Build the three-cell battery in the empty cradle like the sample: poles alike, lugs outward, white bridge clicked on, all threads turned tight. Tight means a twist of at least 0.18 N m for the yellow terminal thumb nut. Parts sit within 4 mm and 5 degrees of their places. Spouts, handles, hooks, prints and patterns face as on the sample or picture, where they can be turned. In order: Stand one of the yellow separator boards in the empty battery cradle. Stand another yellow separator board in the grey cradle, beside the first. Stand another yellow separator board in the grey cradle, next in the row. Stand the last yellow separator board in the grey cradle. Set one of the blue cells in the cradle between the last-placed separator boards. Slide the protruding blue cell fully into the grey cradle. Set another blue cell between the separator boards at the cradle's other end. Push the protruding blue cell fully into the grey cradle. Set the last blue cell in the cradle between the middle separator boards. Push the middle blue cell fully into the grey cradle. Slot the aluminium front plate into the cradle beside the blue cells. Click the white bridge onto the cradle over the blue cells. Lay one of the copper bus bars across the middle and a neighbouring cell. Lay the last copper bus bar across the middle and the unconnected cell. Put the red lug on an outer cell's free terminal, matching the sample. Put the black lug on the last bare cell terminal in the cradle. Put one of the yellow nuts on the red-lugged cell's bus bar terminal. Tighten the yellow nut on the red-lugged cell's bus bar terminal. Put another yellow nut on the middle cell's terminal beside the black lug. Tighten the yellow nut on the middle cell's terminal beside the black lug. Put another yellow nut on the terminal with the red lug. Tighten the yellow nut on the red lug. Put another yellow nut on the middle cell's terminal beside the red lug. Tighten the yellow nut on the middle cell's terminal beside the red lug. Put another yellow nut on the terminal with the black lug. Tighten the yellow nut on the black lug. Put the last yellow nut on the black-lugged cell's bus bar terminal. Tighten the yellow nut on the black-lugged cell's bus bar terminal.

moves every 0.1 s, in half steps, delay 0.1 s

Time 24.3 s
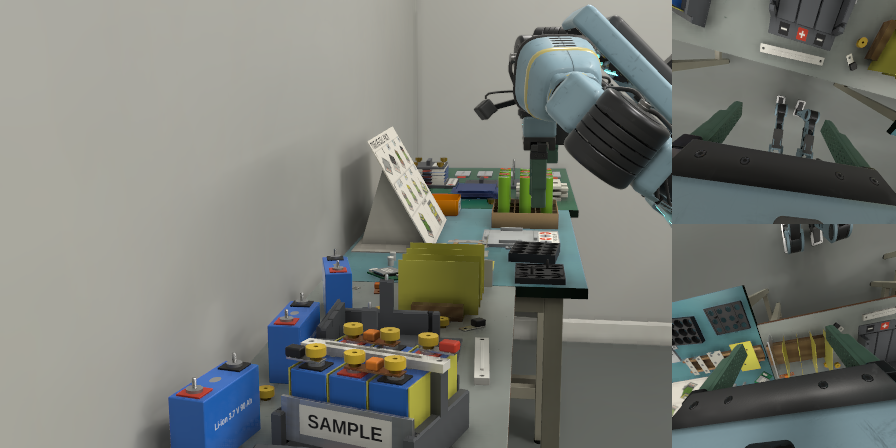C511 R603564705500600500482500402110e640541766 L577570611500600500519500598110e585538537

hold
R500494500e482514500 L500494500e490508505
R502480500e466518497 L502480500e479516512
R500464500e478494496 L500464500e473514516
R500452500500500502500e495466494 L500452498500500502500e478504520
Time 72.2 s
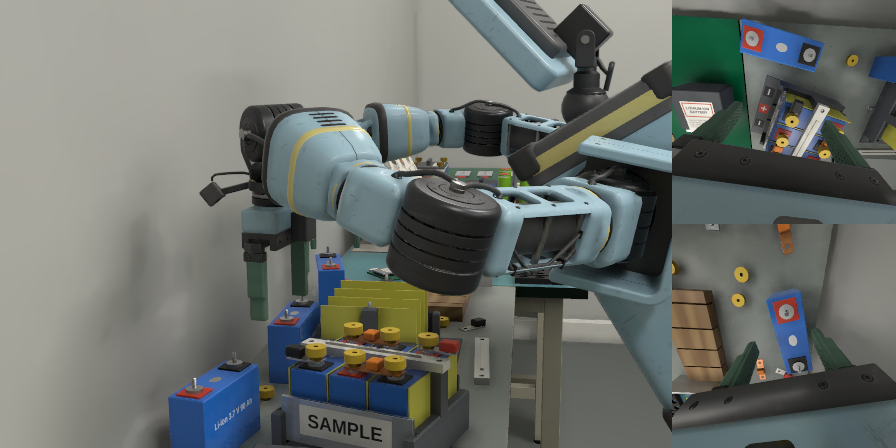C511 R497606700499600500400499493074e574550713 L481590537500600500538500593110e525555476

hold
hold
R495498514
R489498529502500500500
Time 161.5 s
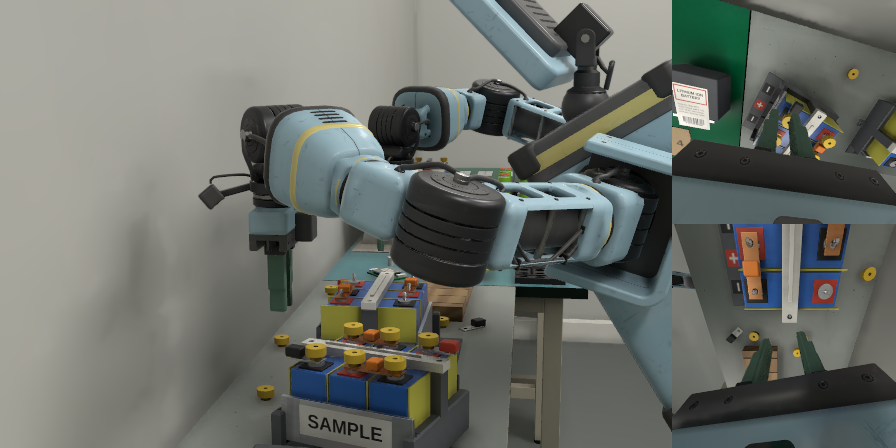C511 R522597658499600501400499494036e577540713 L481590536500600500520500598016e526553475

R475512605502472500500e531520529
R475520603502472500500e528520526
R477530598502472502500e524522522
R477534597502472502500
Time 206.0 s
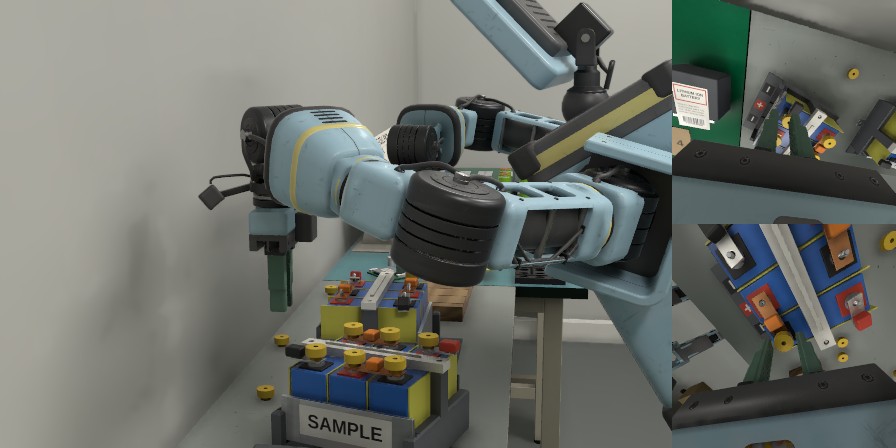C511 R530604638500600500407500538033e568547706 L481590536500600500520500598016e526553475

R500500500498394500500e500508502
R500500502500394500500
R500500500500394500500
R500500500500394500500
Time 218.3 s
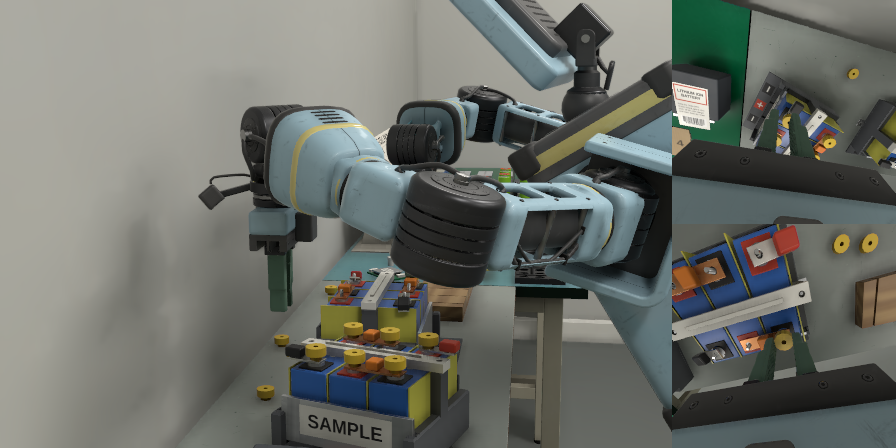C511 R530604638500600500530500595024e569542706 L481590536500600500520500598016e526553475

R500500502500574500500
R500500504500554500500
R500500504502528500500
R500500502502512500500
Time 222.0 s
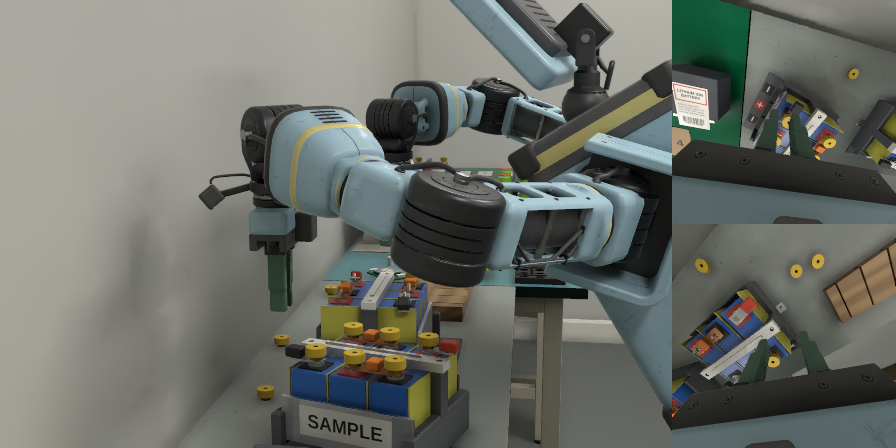C511 R523594655500600500555500584042e576539712 L481590536500600500520500598016e526553475

R485512532500464502500
R485524532500464502500
R485540532500462500500
R485552532500462500500e503526510
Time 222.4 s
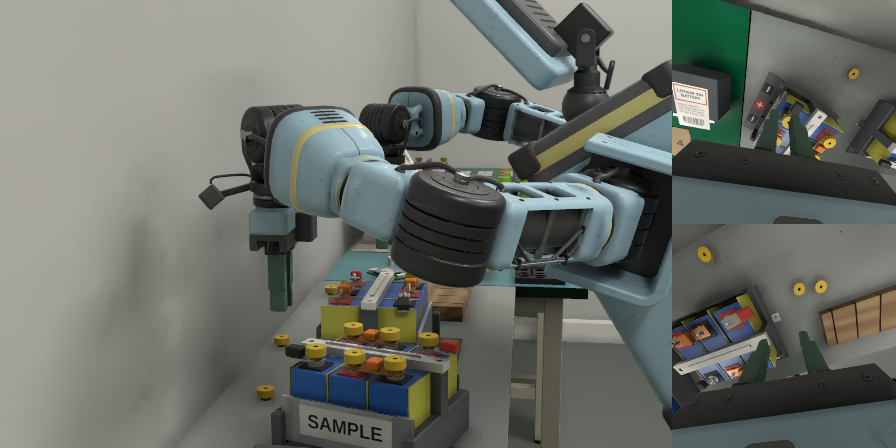C511 R520598662500600500530500595042e577542714 L481590536500600500520500598016e526553475

R485564532500464500500e505528512
R485570533500464500500
R487574531500464500500
R487574531500464502500
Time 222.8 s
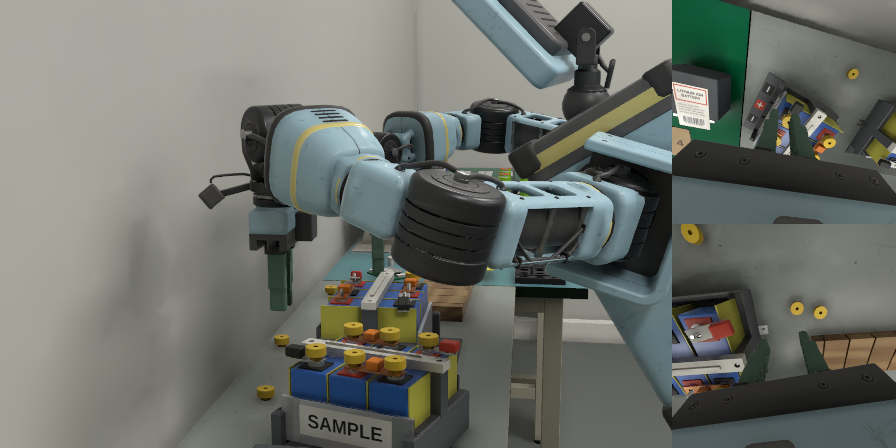C511 R516612669501600500503500600042e577549716 L481590536500600500520500598016e526553475

R489564529498466502500
R490556525500472500500
R491540517500480500500
R495524509500488500500
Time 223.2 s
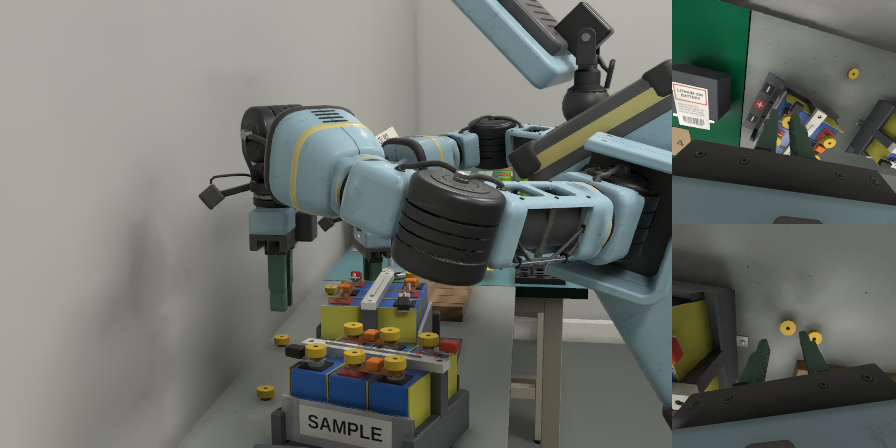C511 R514625675500600500480500598042e578557717 L481590536500600500520500598016e526553475

R496510504500494502500
R498504502
hold
hold
hold
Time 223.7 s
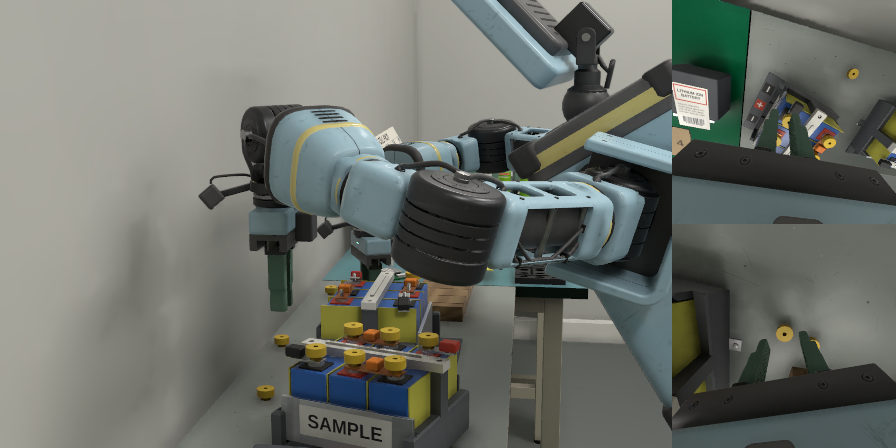C511 R513627676500600500476500597042e578559718 L481590536500600500520500598016e526553475

R500504500500502500500
R500510500500506500500
R500520500500510500500
R500524502500510500500
R500524502500506500500
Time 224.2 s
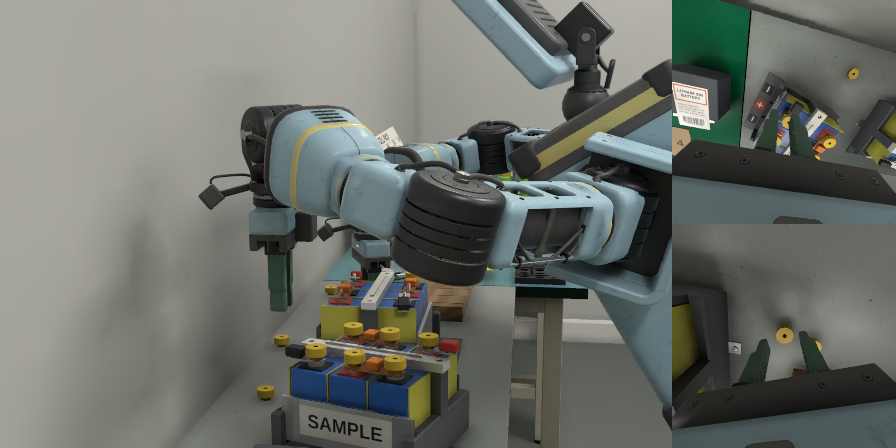C511 R513630676499600500480500598042e578560717 L481590536500600500520500598016e526553475

R498520500
hold
R500504500
hold
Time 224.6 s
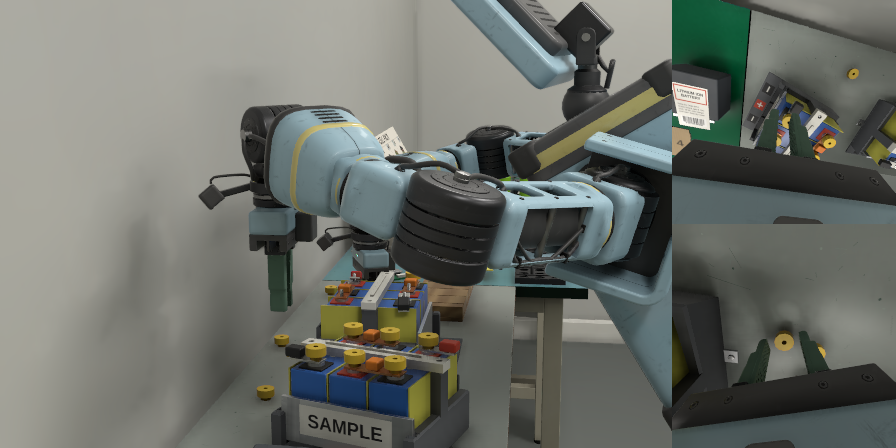C511 R513634676499600500482500598042e577562717 L481590536500600500520500598016e526553475

R502500500500500500460
R500500500500500500460
R500500500500500500460
hold
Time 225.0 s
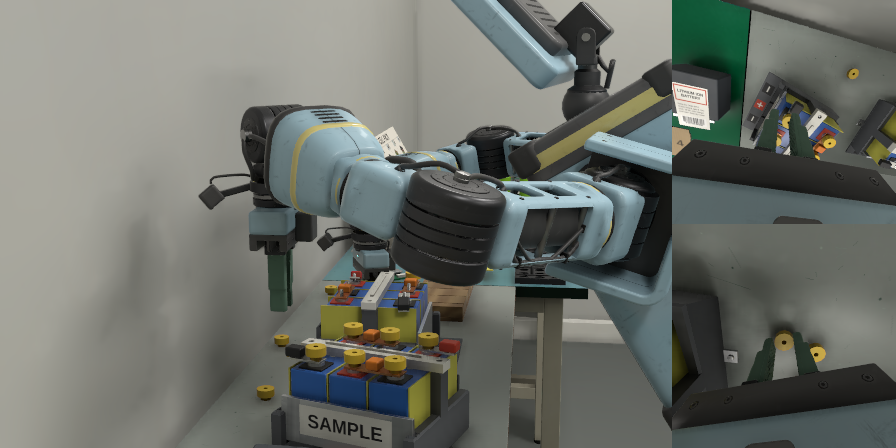C511 R513634676499600500482500598025e577562717 L481590536500600500520500598016e526553475

hold
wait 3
R500484500
R500466500
R498442500e500464500
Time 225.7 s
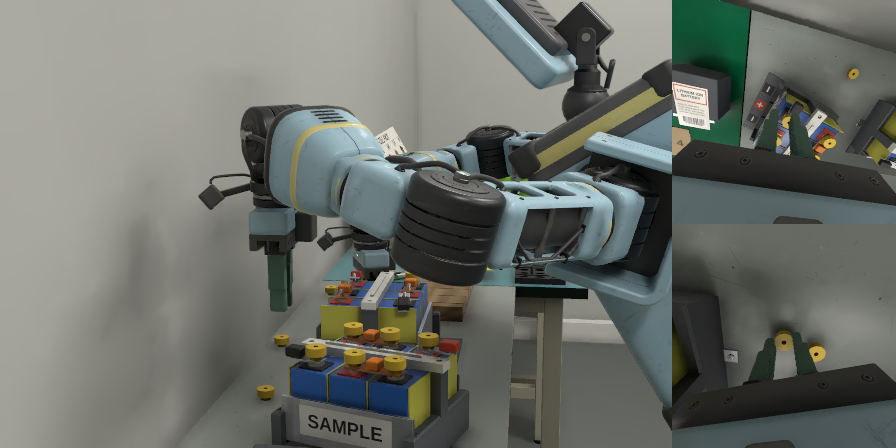C511 R513633676500600500482500598024e577562717 L481590536500600500520500598016e526553475

R498420500
R500402500
R502396498
R506406481502490498500
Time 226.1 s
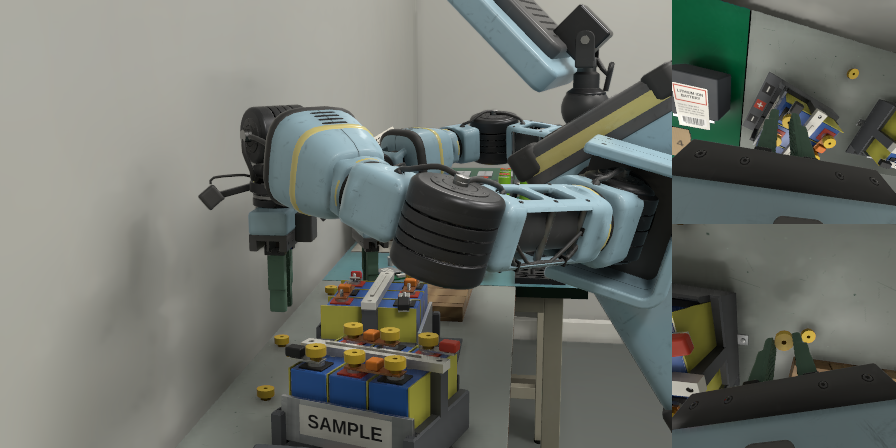C511 R513617676499600500482500598024e579553718 L481590536500600500520500598016e526553475

R511424461502480498500
R513450445500470500500
R516472434500464500500
R520482430500462500500
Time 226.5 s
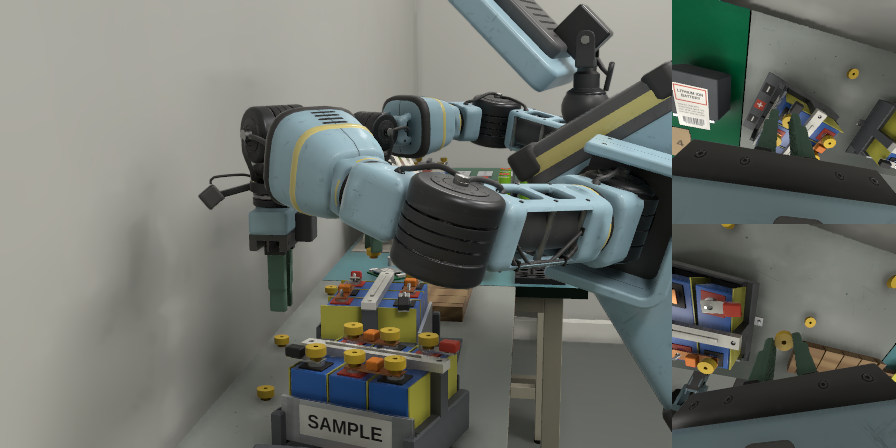C511 R515600669500600501470499595024e577546715 L481590536500600500520500598016e526553475

R520484430500462500500e478480474
R518482430500464500500e478484474
R518482430500464498500e475488472
R520486430498462498500e473492468
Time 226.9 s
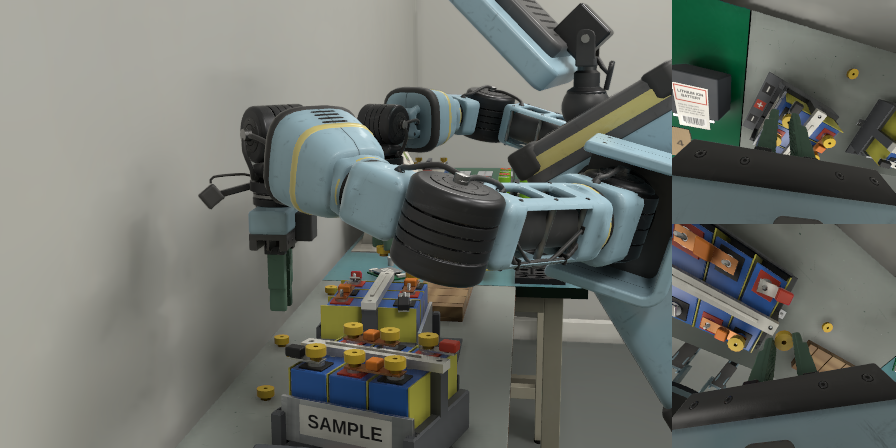C511 R519596654499600501445499583024e573543710 L481590536500600500520500598016e526553475

R518488430498462500500
R520498430500464500500
R520508432500464500500
R516520436500466500500
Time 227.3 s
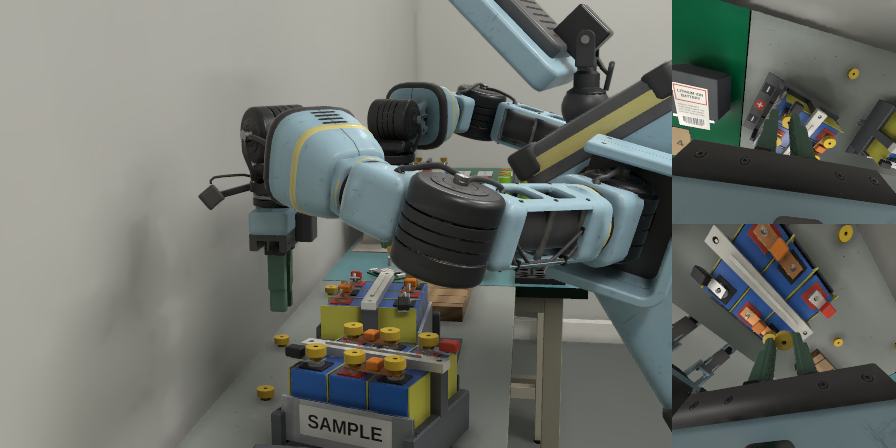C511 R523594638500600500424499565024e567541703 L481590536500600500520500598016e526553475

R513524445500470500500
R511522461500478500500
R508516477498488500500
R503508490498494500500
